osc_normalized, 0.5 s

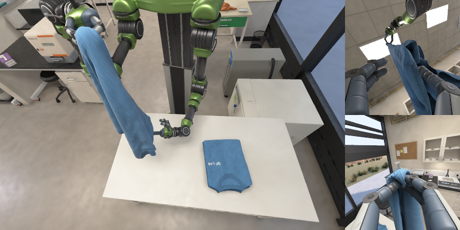R 599 16 1760, 74 67 -3, 67 -74 0, 0, tips 0 -10 145, 12 6 147, -12 5 146. L 522 80 1211, 27 -34 90, 56 -71 -43, 65, tips 0 42 145, 12 -40 146, -12 -40 146. Base. Camera 881 370 1960, -50 -25 -83, -34 94 -8

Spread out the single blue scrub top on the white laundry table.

[0.000, 0.000, 0.000, 0.000, 0.000, 0.000, 1.00, 0.000, 0.000, 0.000, 0.000, 0.000, 0.000, 0.000, 0.000, 0.000, 0.056, -0.070, 0.213, -0.052, -0.035, 0.001, -0.05, 0.000, 0.000, 0.000, 0.000, 0.000, 0.000, 0.000, 0.000, 0.000, 0.000, 0.000, 0.000]
